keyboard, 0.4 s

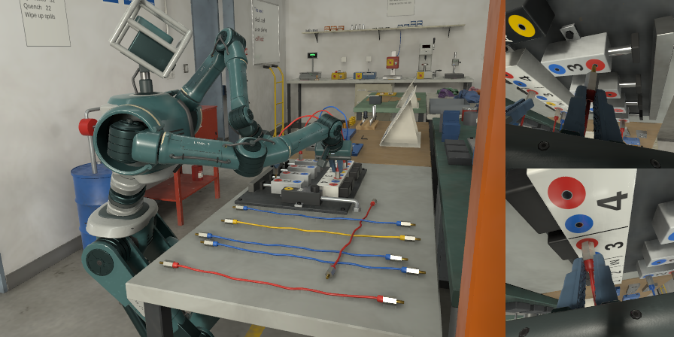R 270 381 1393, 24 79 57, -93 2 36, 11. L 58 354 1382, 48 79 38, -62 1 78, 10. Base. Camera 469, -1 26 97, 100 3 0

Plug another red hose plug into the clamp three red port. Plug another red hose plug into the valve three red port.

R> r26 x11 L> x10
